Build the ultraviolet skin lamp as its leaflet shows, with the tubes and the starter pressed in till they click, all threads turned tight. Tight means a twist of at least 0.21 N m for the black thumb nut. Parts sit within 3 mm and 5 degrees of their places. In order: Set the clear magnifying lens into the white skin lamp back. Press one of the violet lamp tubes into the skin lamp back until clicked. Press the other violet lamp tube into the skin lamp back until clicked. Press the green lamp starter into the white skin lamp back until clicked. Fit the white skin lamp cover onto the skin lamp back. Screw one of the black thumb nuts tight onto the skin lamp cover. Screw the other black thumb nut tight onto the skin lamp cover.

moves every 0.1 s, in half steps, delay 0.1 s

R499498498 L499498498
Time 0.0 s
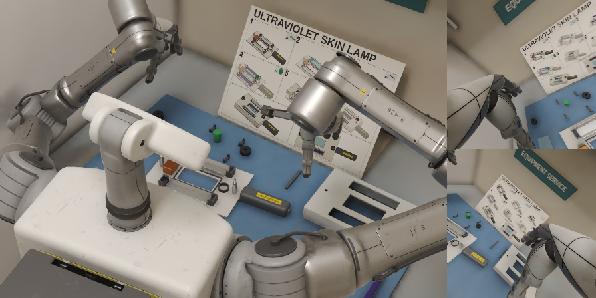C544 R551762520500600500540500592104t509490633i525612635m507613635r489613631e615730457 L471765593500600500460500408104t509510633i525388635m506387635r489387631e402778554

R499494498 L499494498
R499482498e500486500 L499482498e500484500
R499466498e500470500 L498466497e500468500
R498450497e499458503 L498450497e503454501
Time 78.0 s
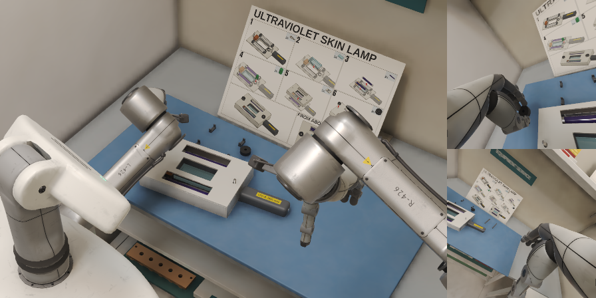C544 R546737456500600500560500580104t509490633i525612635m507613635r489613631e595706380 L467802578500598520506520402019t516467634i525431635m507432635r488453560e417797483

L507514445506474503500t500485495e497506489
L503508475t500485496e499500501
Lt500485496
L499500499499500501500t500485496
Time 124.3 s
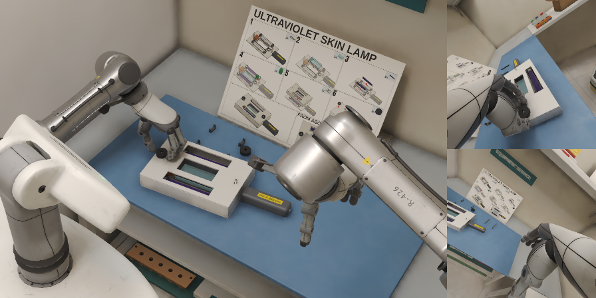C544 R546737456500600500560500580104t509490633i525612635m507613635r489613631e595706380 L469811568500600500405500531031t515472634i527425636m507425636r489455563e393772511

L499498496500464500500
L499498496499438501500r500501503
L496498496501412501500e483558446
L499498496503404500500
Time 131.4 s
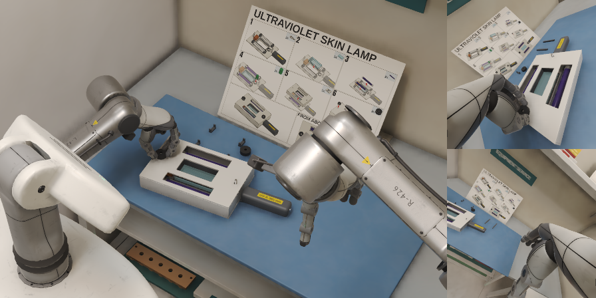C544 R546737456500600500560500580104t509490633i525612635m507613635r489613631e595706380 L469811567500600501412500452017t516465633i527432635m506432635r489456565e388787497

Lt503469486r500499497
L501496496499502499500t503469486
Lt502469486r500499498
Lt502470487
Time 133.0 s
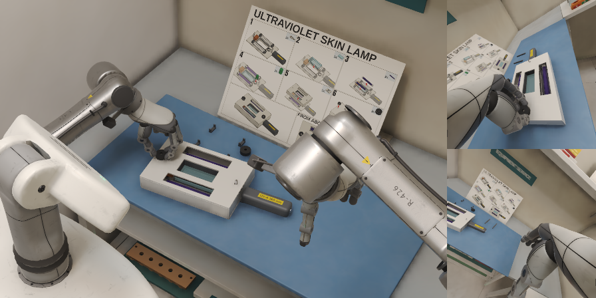C544 R546737456500600500560500580104t509490633i525612635m507613635r489613631e595706380 L469811567500600500400500494016t516465633i527432635m505433635r489454560e386778505

L500496497500538500500t502469486m501514493
L501496496500536500500t502469486i496520492
L501496496499524501500t501469486
Lt501469486
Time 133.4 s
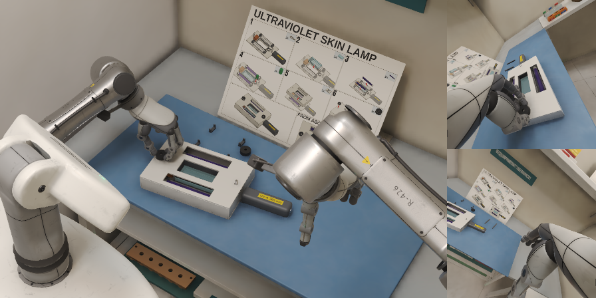C544 R546737456500600500560500580104t509490633i525612635m507613635r489613631e595706380 L469811567500600500402500519016t516465633i526431635m505433635r489454560e388774509

Lt501469486
Lt501469487
L500496497500500500500t501469486i496521492
Lt501469486
Lt501469486
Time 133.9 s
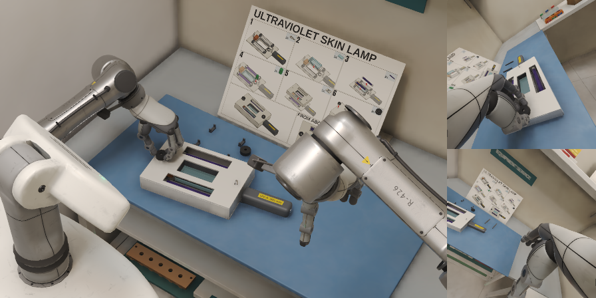C544 R546737456500600500560500580104t509490633i525612635m507613635r489613631e595706380 L469811567500600500402500520016t516465633i526431635m505433635r489454560e389773510

Lt501469486
Lt500473489i497518494m501512495
Lt500488497i499508498m501505498
Lt500501500i500499500m500499500
hold
Lm500499500
L499498496t500500499i499500500m500499500
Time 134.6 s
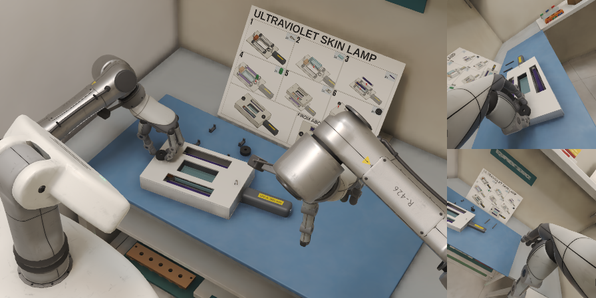C544 R546737456500600500560500580104t509490633i525612635m507613635r489613631e595706380 L469811567500600500402500520021t516468634i526429636m505432635r489454560e389773510

Lt500501500i500498500m500497500
Lt499505500i500495500m500494500r500501502
Lt499506500m501493500r500501505
Lt499504500i500498499m502496500r500501506
L499496499t500501501i500501500r500501506
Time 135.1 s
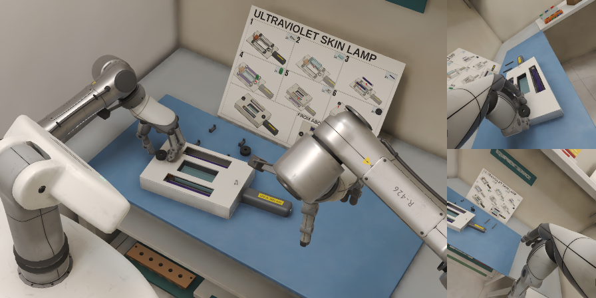C544 R546737456500600500560500580104t509490633i525612635m507613635r489613631e595706380 L469811567500600500402500520030t515472633i526425636m505426635r489455562e389773510

L500472497501502501500t500500501m501501500r500501505
L503444497r500501504
L535444507500486500500r500501503
L574466516499468499500t500501500i500499500m500499501
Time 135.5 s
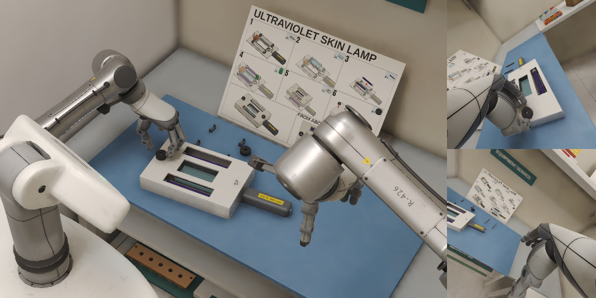C544 R546737456500600500560500580104t509490633i525612635m507613635r489613631e595706380 L469807567499600500402499521032t515473634i526425636m507425635r489456569e388771512

L603484526500456500500t500502500i500497500m500497501
L613494530503452500500m500498500
L615498529503450500500
L613498527503450500500t500501500
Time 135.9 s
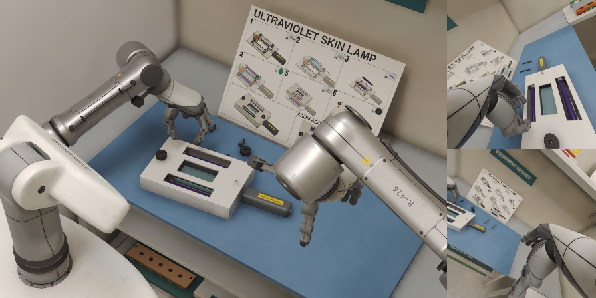C544 R546737456500600500560500580104t509490633i525612635m507613635r489613631e595706380 L487801573499600499400499494036t514475634i526423636m507423636r489457571e403770514

L613500527504450499500
L612506529504450499500
L594520522504456499500
L569532515504464499500
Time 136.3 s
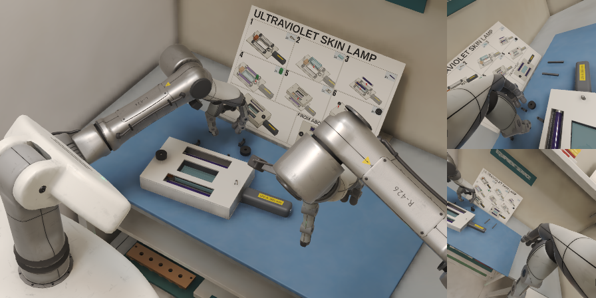C544 R546737456500600500560500580104t509490633i525612635m507613635r489613631e595706380 L511802579499600499409499459037t514476634i526423636m507423635r489457571e424768513

L537528508503478500500
hold
L499502499
hold
